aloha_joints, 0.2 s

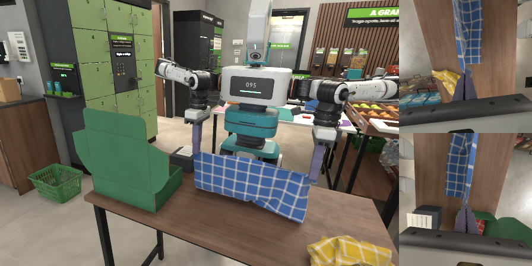R joints 107 26 -103 88 103 -84 149, 508 -112 193, 6 -1 -100, 100 2 6, 2. L joints 107 53 -102 95 98 -89 132, 500 295 193, 6 1 -100, -100 -1 -6, 2. Torso joints 404. Base. Camera 1186 205 558, -85 -38 -36, -42 91 2
[1.865, 0.921, -1.776, 1.660, 1.702, -1.545, 2.307, 0.02, 1.872, 0.453, -1.795, 1.539, 1.791, -1.471, 2.603, 0.02, 0.404, 0.000, 0.000, 0.000]

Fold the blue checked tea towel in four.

[1.837, 0.904, -1.780, 1.626, 1.672, -1.511, 2.290, 0.01, 1.845, 0.445, -1.803, 1.506, 1.759, -1.441, 2.582, 0.00, 0.404, 0.000, 0.000, 0.000]
